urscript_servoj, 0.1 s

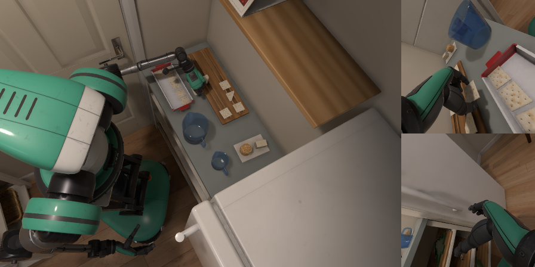R joints -51 16 -1 89 -1 37 113, 185 -235 767, 68 73 -11, 66 -67 -35, 96, tips 15 -12 123, 21 106 124, 4 106 125, -13 107 122, -28 104 102. L joints -20 37 36 99 74 -77 -86, 346 493 905, 23 19 -95, -56 83 3, 30, tips 15 -16 124, 15 -78 126, 6 -44 71, -10 -41 63, -21 -39 57. Torso joints 365. Base. Camera 348 -225 2089, 3 37 -93, 99 9 7
servoj([-0.8922, 0.2728, -0.0162, 1.5455, -0.0153, 0.6533, 1.9683]) # right
rq_move(0) # right
set_thumb([0.015, -0.012, 0.123]) # right
set_index([0.021, 0.106, 0.124]) # right
set_middle([0.004, 0.106, 0.125]) # right
set_ring([-0.013, 0.107, 0.122]) # right
set_little([-0.028, 0.104, 0.102]) # right
servoj([-0.3443, 0.6391, 0.6260, 1.7273, 1.2953, -1.3363, -1.4932]) # left
rq_move(175) # left
set_thumb([0.015, -0.016, 0.124]) # left
set_index([0.015, -0.078, 0.126]) # left
set_middle([0.006, -0.044, 0.071]) # left
set_ring([-0.010, -0.041, 0.063]) # left
set_little([-0.021, -0.039, 0.057]) # left
set_torso([0.365])
set_base([0.000, 0.000, 0.0000])

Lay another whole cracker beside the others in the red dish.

servoj([-0.5388, 0.5560, 0.8092, 1.8290, 1.3395, -1.3849, -1.5729]) # left
rq_move(186) # left
set_thumb([0.015, -0.018, 0.124]) # left
set_index([0.016, -0.075, 0.125]) # left
